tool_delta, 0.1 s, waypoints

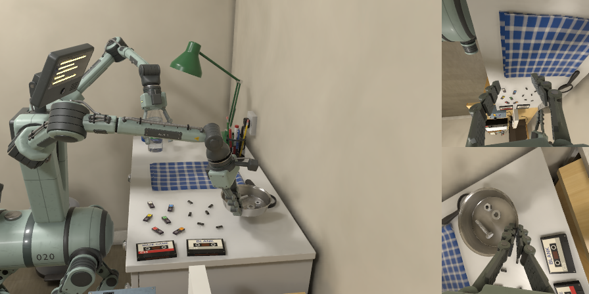R 74 562 991, 32 93 21, -34 32 -89, 4. L -195 498 1347, 19 90 -38, 90 -1 43, 70. Camera 641, 2 36 93, 100 -5 0

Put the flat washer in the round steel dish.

R544525502497505513496 L500500499500500500500
